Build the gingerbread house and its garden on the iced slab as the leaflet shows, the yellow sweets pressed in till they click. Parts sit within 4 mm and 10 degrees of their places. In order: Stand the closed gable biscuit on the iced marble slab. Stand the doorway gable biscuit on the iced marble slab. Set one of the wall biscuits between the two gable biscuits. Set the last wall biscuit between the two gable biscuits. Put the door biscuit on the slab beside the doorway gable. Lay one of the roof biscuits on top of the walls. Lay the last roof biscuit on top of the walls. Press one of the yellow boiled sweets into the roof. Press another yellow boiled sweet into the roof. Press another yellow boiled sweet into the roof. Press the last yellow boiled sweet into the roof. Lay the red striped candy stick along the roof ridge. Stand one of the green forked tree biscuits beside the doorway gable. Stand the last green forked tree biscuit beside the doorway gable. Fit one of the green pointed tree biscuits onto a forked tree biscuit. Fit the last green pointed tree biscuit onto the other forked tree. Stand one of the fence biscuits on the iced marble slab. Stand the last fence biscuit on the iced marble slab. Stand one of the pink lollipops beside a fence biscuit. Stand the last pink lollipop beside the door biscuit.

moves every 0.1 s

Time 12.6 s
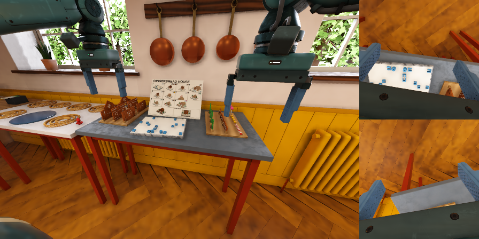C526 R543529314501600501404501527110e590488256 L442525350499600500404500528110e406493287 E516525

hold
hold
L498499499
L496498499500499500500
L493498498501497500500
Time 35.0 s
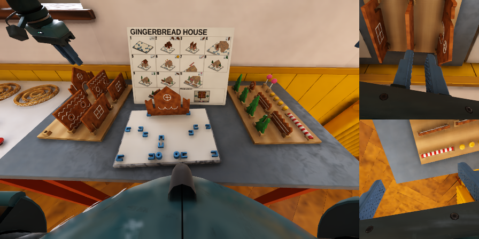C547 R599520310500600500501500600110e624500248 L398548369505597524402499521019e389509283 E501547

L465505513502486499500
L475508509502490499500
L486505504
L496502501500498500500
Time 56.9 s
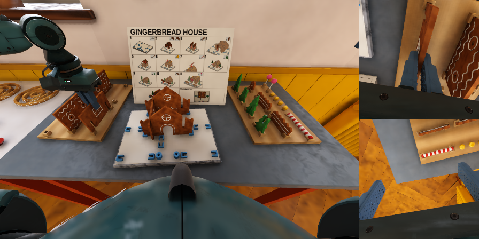C547 R599520310500600500501500600110e624500248 L425569331501600501400501504007e379513271 E501547

L509472499e507486501
L523471498500499500500e513480507
L537472497500498500500e519478513
L546476497500498500500e525477517
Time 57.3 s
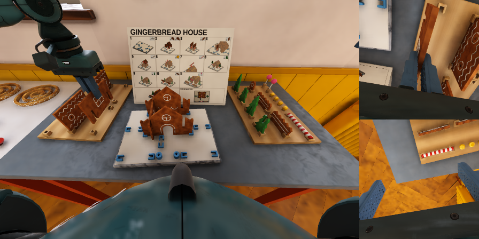C547 R599520310500600500501500600110e624500248 L435557330501600501400501503007e384505274 E501547

L549479496500498500500e528477518
L550480496500498500500e530478518
L550480497e533479517
L549480497500498499500e535480515
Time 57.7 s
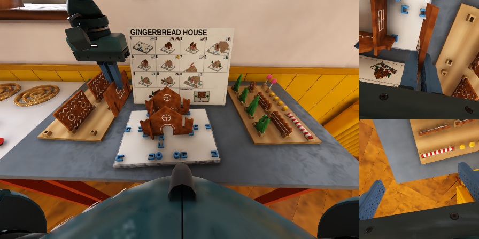C547 R599520310500600500501500600110e624500248 L457547329500600501400500501007e398495282 E501547

L549479496500498499500e536482513
L549480496500498500500e538483512
L550480497500498500500e541484510
L550481497500498499500e542486509
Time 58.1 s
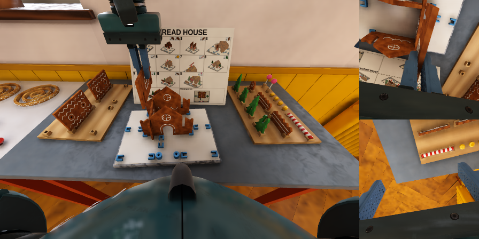C547 R599520310500600500501500600110e624500248 L479538327501600500400501497007e416487287 E501547

L549485496500498499500e542490508
L547501497e539496509
L542518497500499500500
L526529499
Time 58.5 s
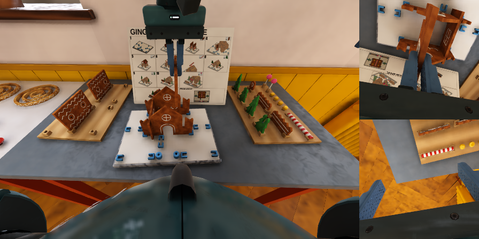C547 R599520310500600500501500600110e624500248 L500538326501600500400501495007e433485292 E501547

L511532500
L503521500
L500507500
hold
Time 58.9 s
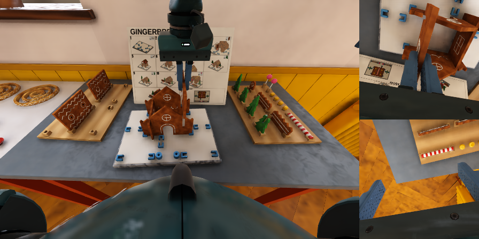C547 R599520310500600500501500600110e624500248 L503547326501600500400501495007e435488295 E501547

hold
L500503500500499499500
L500505500
L499506501
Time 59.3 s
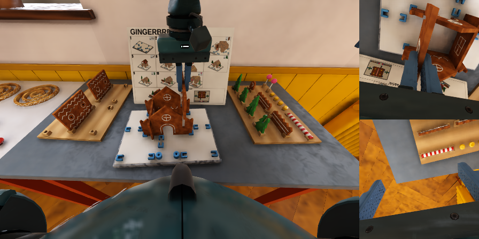C547 R599520310500600500501500600110e624500248 L503548326502600500400502494007e434488295 E501547

L500507501e501499499
L500507500e502499499
L500507500e501501501
L500510500
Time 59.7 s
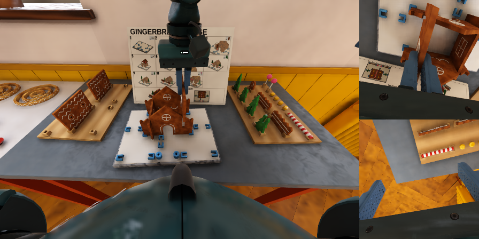C547 R599520310500600500501500600110e624500248 L503551326502600500400502494007e434488295 E501547

L501512500
L500513500
L500515500
L500514500
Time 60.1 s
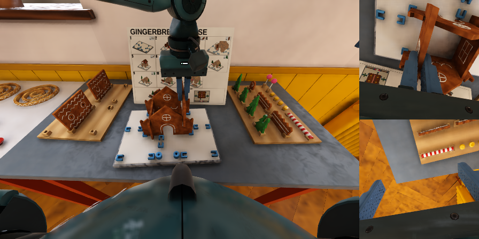C547 R599520310500600500501500600110e624500248 L503557326502600500400502494007e434491297 E501547

L500511500
L500509500
L500508500
L500507500
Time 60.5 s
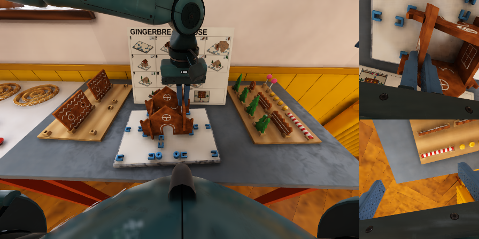C547 R599520310500600500501500600110e624500248 L503562326502600500400502494007e434492298 E501547

L500508500
L500511500
L500513500
L500513500
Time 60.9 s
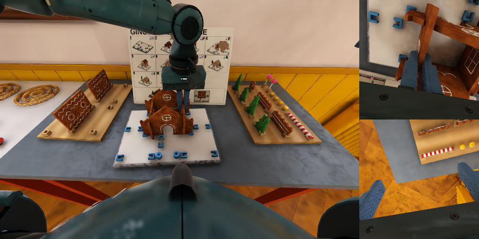C547 R599520310500600500501500600110e624500248 L503567326502600500400502494007e434494299 E501547

L500512500e503501501
L500509500e503499500
L500505500e501501501
L500504500
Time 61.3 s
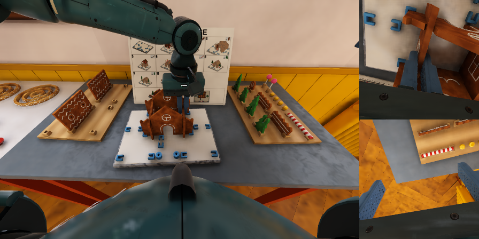C547 R599520310500600500501500600110e624500248 L503571326502600500400502494007e435495300 E501547

L500503500
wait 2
L500500500
hold
L500500500500500500512
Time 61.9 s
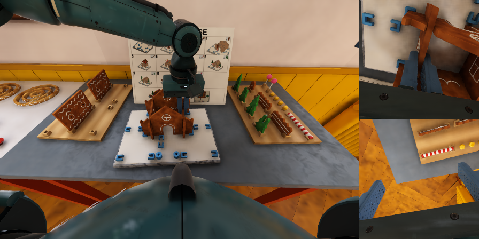C547 R599520310500600500501500600110e624500248 L503572326502600500400502494007e435495300 E501547

hold
hold
hold
hold
hold
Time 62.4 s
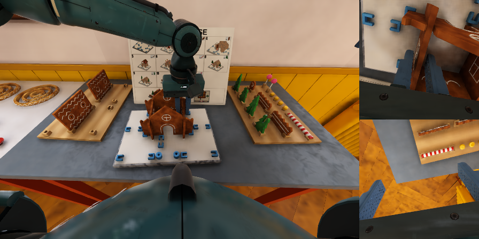C547 R599520310500600500501500600110e624500248 L503572326502600500400502494019e435495300 E501547

R499504506500504501460 L500490500
R498509514501509501460e501505510 L499480500
R498514520501513501460e502510515 L496472500
R498518525502516502460e502511517 L491469499500499500500
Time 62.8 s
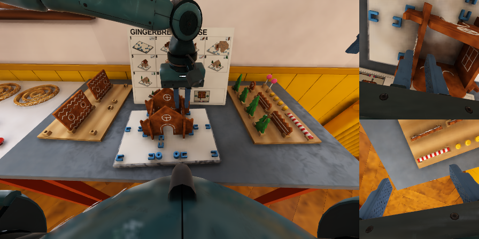C547 R598524317498600502516499599083e625502252 L502562326502600500400502493019e434492298 E501547

R497519528503517502460e500509516 L478469496500498500500
R497520528503518502460 L465473494500497500500
R496519528502518502460 L457477494500496500500
R497519528502518502460 L454479494500496501500e461494479
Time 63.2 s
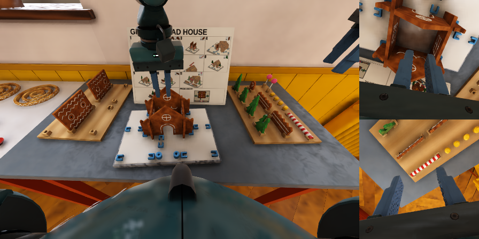C547 R596533330496600506542497591047e624504259 L486550324502600501401502488019e420488291 E501547

R497520528503518502468 L453481493500496501500e462496477
R497519528503518502500 L454481493500496501500e463500476
R497519528503517502500 L453481493499496501500e465504476
R497519528503517502500 L453481494499496500500e466506476
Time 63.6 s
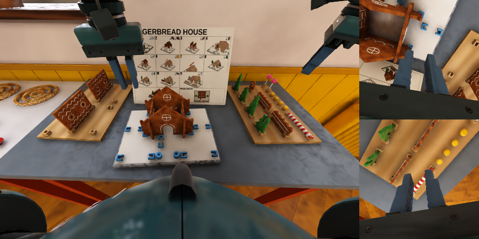C547 R595541342494599511565495576019e621503265 L465542320501600501402502483019e404488280 E501547

R498519528503518502500e496508517 L454481493500496500500e468507475
R497519528503518502500 L453481493500496501500e471509476
R498520528503518502500 L453481494499496501500e474511477
R498519528503518501500 L453481494500496501500e477511478
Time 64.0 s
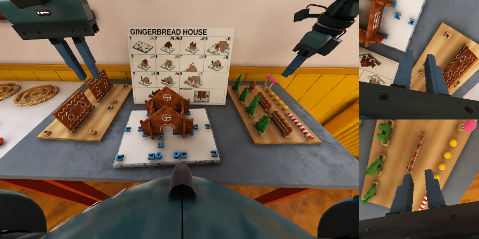C547 R593550355495599516584496555019e618506273 L444534317502600501403502477019e390493269 E501547

R498519528503518502500 L453481494500496501500e479512479
R497520528503517502500e492511520 L454481494500496501500e481512480
R497521528503517502500 L454481494499496501500e484512482
R498521528503518502500 L453481494500496501500e486512484
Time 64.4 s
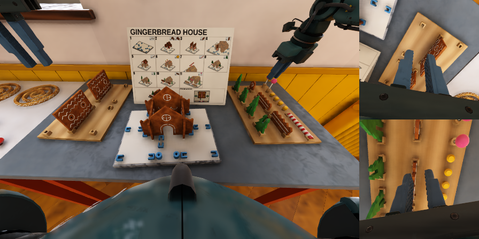C547 R592559367496598521595497530019e613509282 L424525314501600501404502471019e381498260 E501547

R498520528503518502500 L453481493500496501500e489509483
R498520527503517502500 L454483494500496501500e494499479
R498520523502515501500 L462489495e498494479
R499517518502512501500 L472496496500498501500e499495484
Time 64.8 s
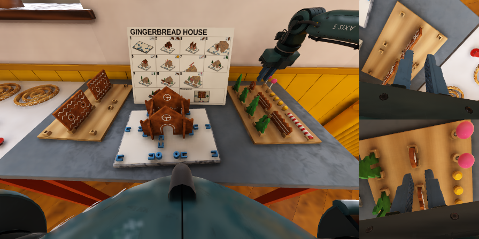C547 R591568378499597524600500506019e606513290 L406519311501600501406501467019e378500251 E501547

R499510511 L485500498e499498492
R500503504501502500500 L495500500e500499498
R500500500
hold
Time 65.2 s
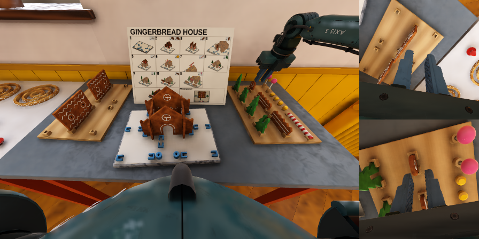C547 R591570380500597526600500502019e605514292 L404520311500600501406501466019e378499249 E501547

hold
hold
R496507505500499501500
R493514510
R495519509
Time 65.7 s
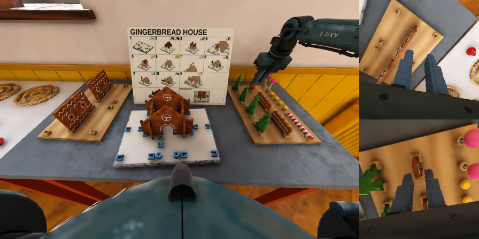C547 R590572382499597525600501503019e603516294 L404520311500600501406501466019e378499249 E501547

R498519506501500500500
R500511503
R500503501
R500500500
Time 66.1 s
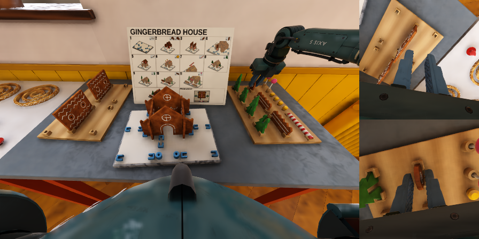C547 R589578384498596526600501503019e603518296 L404520311500600501406501466019e378499249 E501547

hold
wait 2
R500500500500500500489
hold
hold
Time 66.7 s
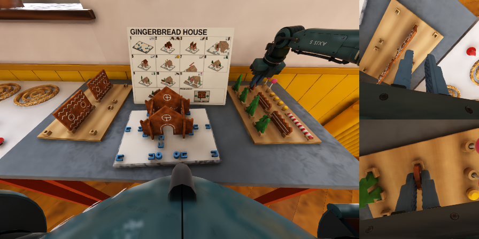C547 R589578384498596526600501503007e603518296 L404520311500600501406501466019e378499249 E501547

hold
R500495500
R500487500
R499477499
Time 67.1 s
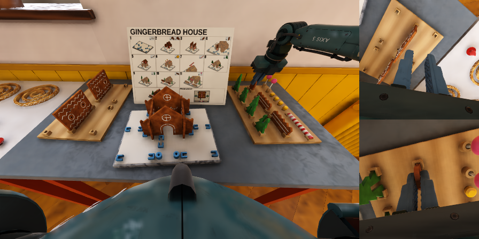C547 R589574384498596526600501503007e602517295 L404520311500600501406501466019e378499249 E501547

R498468498
R493462494
R485458488
R476463480501500500500
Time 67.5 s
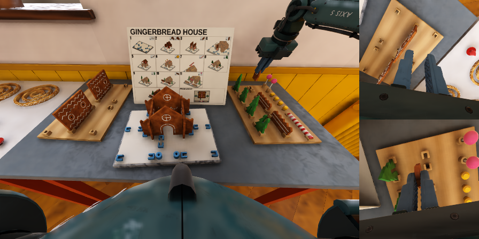C547 R584557380499596527600501503007e602510293 L404520311500600501406501466019e378499249 E501547

R468475473
R464486468501499500500
R462493467502499500500e508484482
R460497466
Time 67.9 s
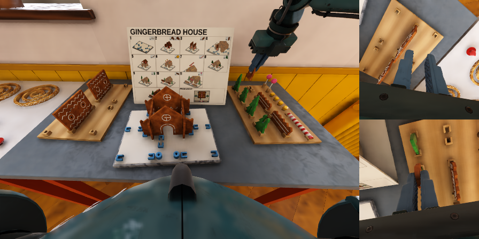C547 R568551365499595530600500504007e606502285 L404520311500600501406501466019e378499249 E501547

R459498466501500501500
R460499466501500501500
R460498466501500500500
R459498466501499500500
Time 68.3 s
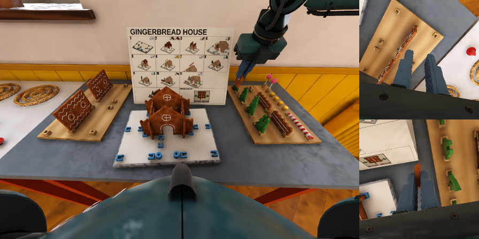C547 R551550350499595532600500504007e606497281 L404520311500600501406501466019e378499249 E501547

R459498466501499501500e490485496 L500500500
R460498466501500501500
R460498466502500500500
R460498467
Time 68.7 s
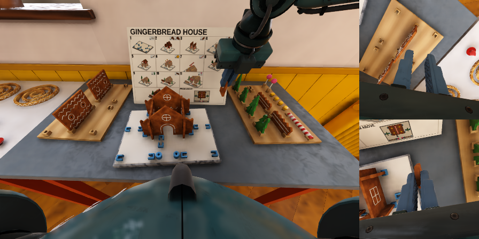C547 R533550334499594535600500504007e601490279 L404520311500600501406501466019e378499249 E501547

R460498466501499500500
R460497466501499501500
R460497466501499501500e471480499
R460498466501500500500
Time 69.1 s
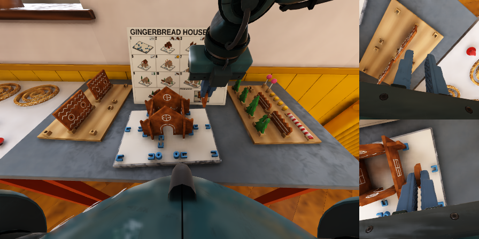C547 R516549319498593537600500505007e590483279 L404520311500600501406501466019e378499249 E501547

R460498466502500500500
R460499467
R460501467501499501500
R460508470502499501500
